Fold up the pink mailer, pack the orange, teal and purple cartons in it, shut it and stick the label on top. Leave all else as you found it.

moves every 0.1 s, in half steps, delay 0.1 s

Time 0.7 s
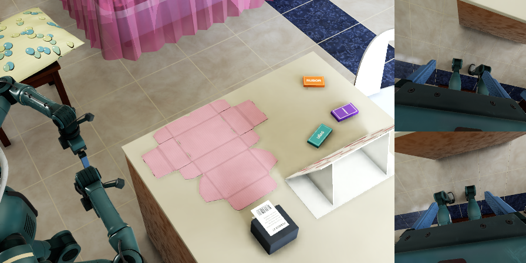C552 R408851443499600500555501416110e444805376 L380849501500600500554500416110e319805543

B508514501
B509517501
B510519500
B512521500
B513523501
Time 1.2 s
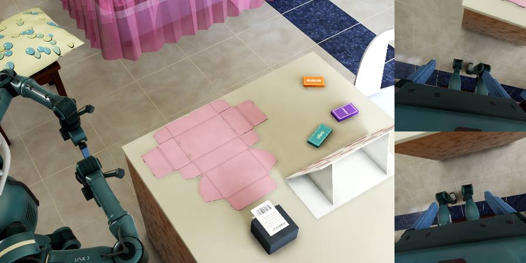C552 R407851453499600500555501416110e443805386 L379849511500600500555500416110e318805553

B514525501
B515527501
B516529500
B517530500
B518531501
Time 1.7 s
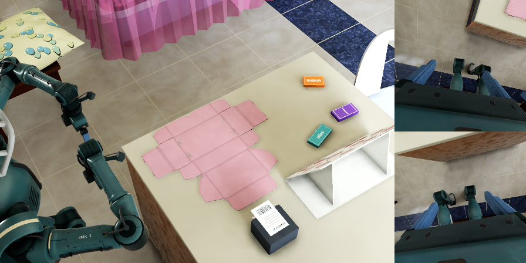C552 R406851470499600500555501417110e442805402 L378849527500600500555500416110e317805568

B518533501
B519534501
B520536501
B520537501
B521538501
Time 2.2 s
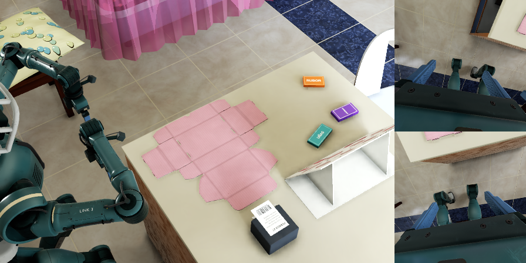C552 R404851491499600500555501417110e441805423 L376849548500600500555500417110e315805589

B522539501
B522539501
B523540501
B523541501
B523541501
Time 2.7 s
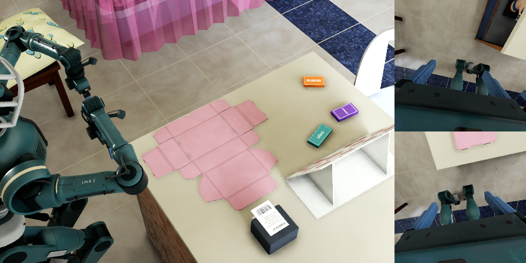C552 R402851518499600500556501417110e439805452 L374849575500600500555500417110e312805618

B522541501
B522540501
B523540501
B523540501
B522540501
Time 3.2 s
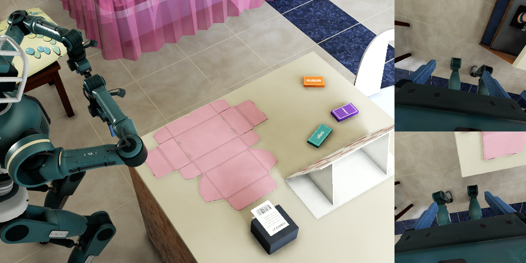C552 R400851541499600500556501417110e437805473 L371849598500600500556500417110e310805638

B521539501
B521538501
B521537501
B521537500
B520536500
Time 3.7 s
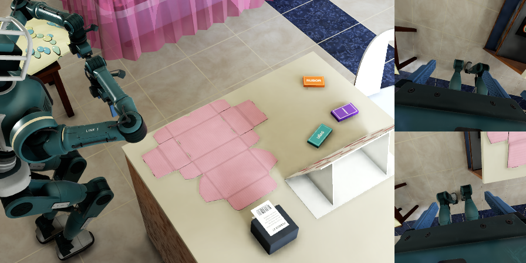C552 R398851567499600500556501417110e435805501 L369849624500600500556500417110e307805666

B519534501
B518533501
B517531501
B516529501
B516528501
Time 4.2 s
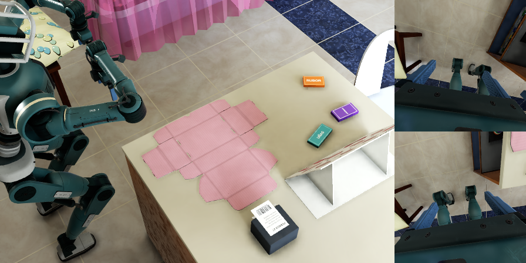C552 R396851585499600500557501417110e433805518 L367849642500600500556500417110e305805683

B515526500
B513524500
B512522501
B511520501
B510517500
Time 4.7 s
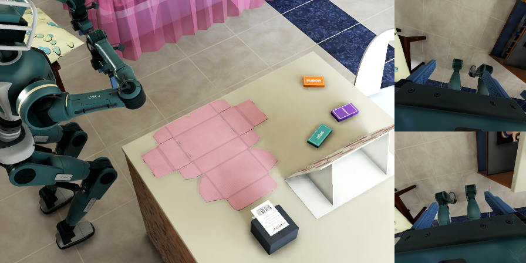C552 R394851602499600500557501418110e431805536 L365849659500600500556500417110e303805701

B509515500
B507513500
B506511501
B505509500
B504506500
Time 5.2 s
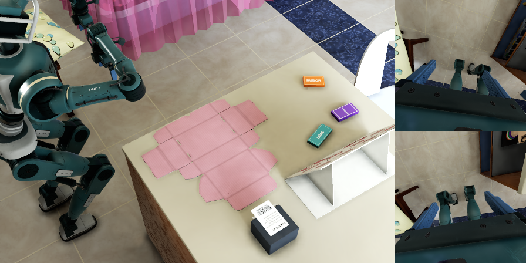C552 R393851609499600500557501418110e431805543 L364849666500600500557500418110e302805707

B502504500
hold
B501502496
B504504490
B507508483
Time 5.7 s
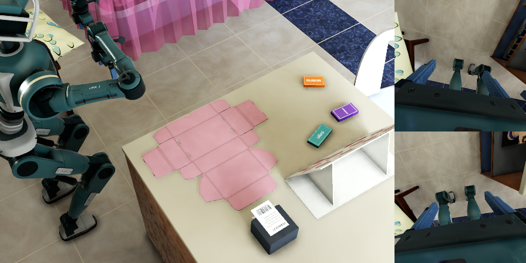C552 R394851610499600500556501417110e430805545 L365849668500600500555500417110e304805710

B510511476
B513514469
B516517463
B518520457
B521522452
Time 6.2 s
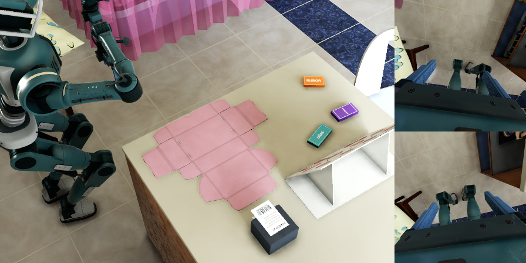C552 R398851611499600500547501412110e428805542 L376849671500600500546500411110e317805718

B523524447
B526526441
B527528436
B529530431
B531532428
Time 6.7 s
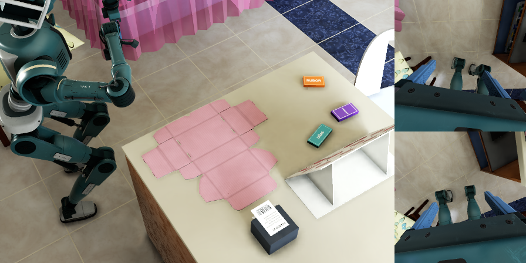C552 R407851610499600501526501404110e422805537 L398849673500600500526500403110e349805732

B533534424
B535535421
B536535419
B537536416
B537536415
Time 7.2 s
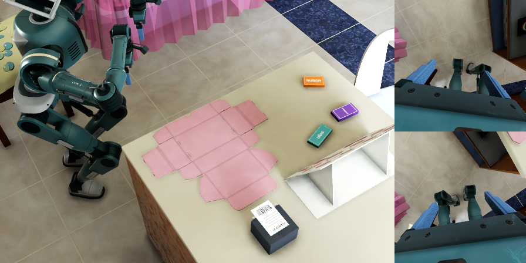C552 R418851606500600501497501400110e411805532 L428849669500600500497500400110e397805740

B537536416
B537537416
B537537415
B536536417
B536536417
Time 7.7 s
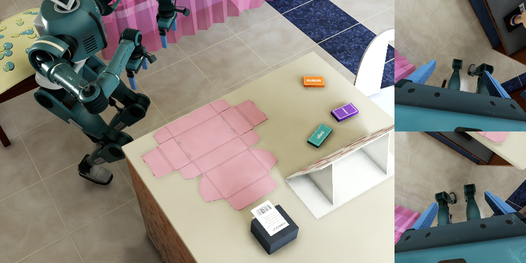C552 R429851598500600501466501406110e399805530 L458849655500600500466500406110e451805732

B535535420
B534534423
B532532426
B530531429
B529529433
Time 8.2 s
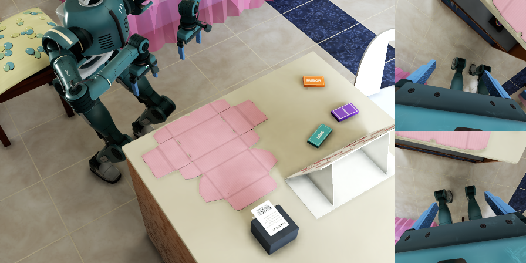C552 R435851588500600501440501420110e387805531 L480849634500600500440500420110e496805709

B526527439
B524525443
B522524448
B519521455
B517518459
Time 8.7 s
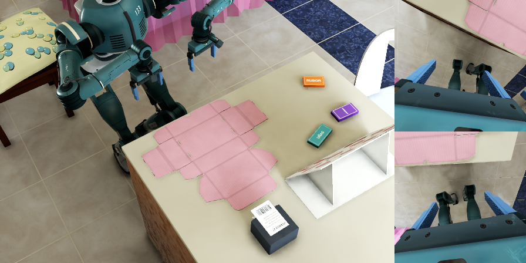C552 R438851580500600501424501435110e378805535 L492849615500600500424500435110e525805684

B515515465
B512512473
B508510480
B505507486
B503503493
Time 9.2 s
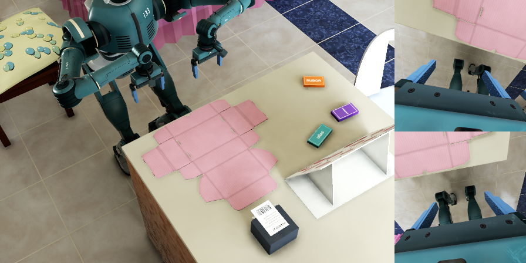C552 R439851575500600501418501443110e374805538 L496849605500600500418500443110e538805668

hold
hold
hold
hold
hold
R513500475 L526500463496500499460
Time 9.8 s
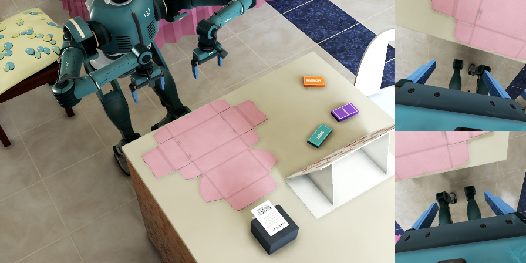C552 R439851575500600501417501444110e374805538 L496849604500600500417500444110e539805666

R529500451500502500500 L552500423491500499460
R536504441 L563502407491500499460
R534506441500502500500 L565500406491502497460
R533512444 L563498407489502497468e486496456
R533518444 L563502407489500497500
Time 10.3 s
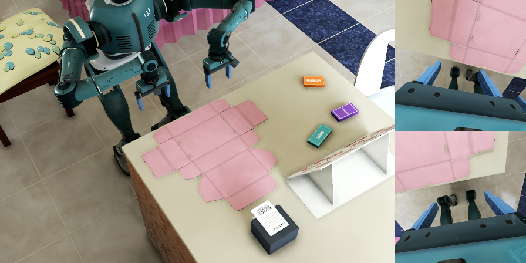C552 R447852562500600501417501445110e376807538 L510849583501600493417497445077e536806656

R532526448500502500500 L564510409489500497500
R530534449 L563520407489500497500
R526542456 L559534413489502497500
R525548459497502499500 L556548418488502495500
R522552464 L550562426488500495500e476528457
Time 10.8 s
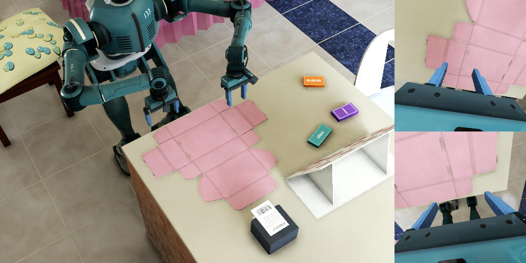C552 R454860549500600501416500446110e380811538 L525854561502599485417493445058e532809644

R518556469500502500500 L546574433489500497500e474530456
R516560476500502500500 L542582439489500497500
R514558479 L536584447489500497500
R508536487 L522554468
L509520489
